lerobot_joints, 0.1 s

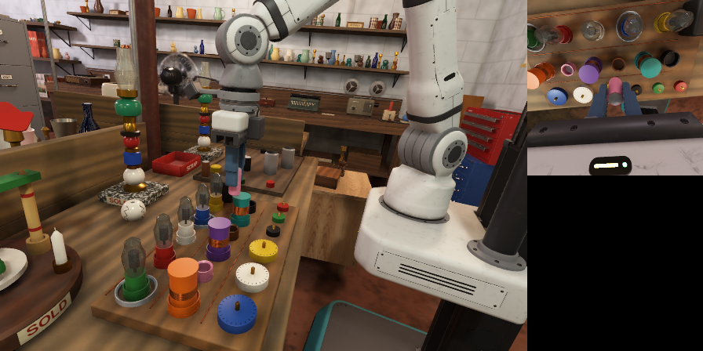R joints -45 19 109 0 53 35, 398 339 162, 0 -1 -100, 18 -98 1, 21. Torso joints 384. Camera 167 747 340, 37 -86 -35, -90 -42 9
{"j1.pos": -45.2, "j2.pos": 18.7, "j3.pos": 108.9, "j4.pos": -0.3, "j5.pos": 52.8, "j6.pos": 35.1, "grip.pos": 19, "t1.pos": 384.2}

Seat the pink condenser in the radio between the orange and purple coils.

{"j1.pos": -50.1, "j2.pos": 23.3, "j3.pos": 102.3, "j4.pos": 0.0, "j5.pos": 54.5, "j6.pos": 39.6, "grip.pos": 14, "t1.pos": 384.2}
